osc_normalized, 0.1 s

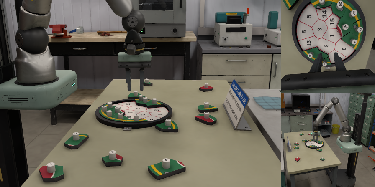R 437 -70 82, 1 0 -100, -99 -14 -1, 32. Base. Camera 599 -1070 354, -14 95 -28, 99 14 -2

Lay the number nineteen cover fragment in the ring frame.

[-0.027, 0.141, -0.013, -0.008, 0.010, 0.085, 0.42, 0.000, 0.000, 0.000]
